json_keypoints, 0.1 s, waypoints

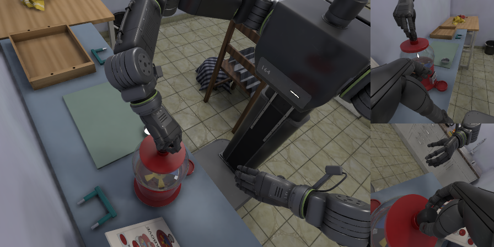R 527 -27 1067, 2 0 -100, -31 95 -1, 25, tips 13 18 104, 21 55 105, 6 57 105, -8 36 47, -18 36 43. L 364 164 1040, -43 -38 -82, -65 76 -1, 81, tips 13 10 103, 18 -89 104, 3 -90 105, -11 -90 102, -24 -88 86. Base. Camera 704 176 1528, -45 -39 -80, -80 59 16
{"right": {"points": [523.6, -27.7, 1187.1, 533.5, -48.8, 1067.3, 519.5, -6.0, 1067.0], "thumb": [12.8, 18.5, 104.5], "index": [20.8, 55.0, 105.0], "middle": [5.7, 57.1, 105.4], "ring": [-8.2, 35.8, 47.0], "little": [-18.5, 35.5, 42.9]}, "left": {"points": [416.0, 209.3, 1138.7, 331.4, 202.0, 1040.1, 397.1, 125.9, 1040.7], "thumb": [12.6, 10.3, 103.3], "index": [17.7, -89.0, 104.2], "middle": [3.3, -89.5, 105.2], "ring": [-10.5, -90.1, 102.1], "little": [-23.6, -87.9, 85.7]}, "base": [0.0, 0.0, 0.000]}

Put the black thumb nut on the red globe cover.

{"right": {"points": [523.9, -25.2, 1187.3, 523.6, -41.1, 1067.4, 531.2, -11.3, 1067.4], "thumb": [13.7, 38.0, 98.7], "index": [19.2, 46.4, 102.5], "middle": [5.0, 46.3, 101.5], "ring": [-8.3, 35.0, 47.5], "little": [-18.0, 34.6, 43.6]}, "left": {"points": [416.2, 209.5, 1138.7, 331.4, 201.8, 1040.3, 397.6, 126.1, 1040.6]}, "base": [0.2, 0.5, 0.000]}
